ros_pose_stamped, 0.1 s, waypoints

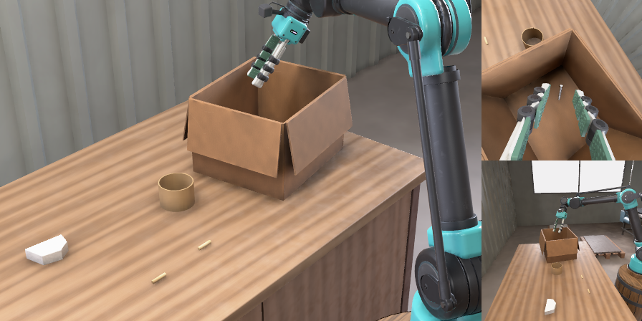R 880 -258 1071, 33 44 -83, 81 -59 0, 40. Camera -276 1046 1830, 59 -63 -49, -74 -67 -2
pose: {position: {x: 0.8805, y: -0.2577, z: 1.0707}, orientation: {x: -0.853, y: -0.436, z: -0.257, w: 0.129}}
gripper: {position: 0.0403}

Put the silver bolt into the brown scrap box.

pose: {position: {x: 0.8387, y: -0.2491, z: 1.1280}, orientation: {x: -0.846, y: -0.433, z: -0.277, w: 0.141}}
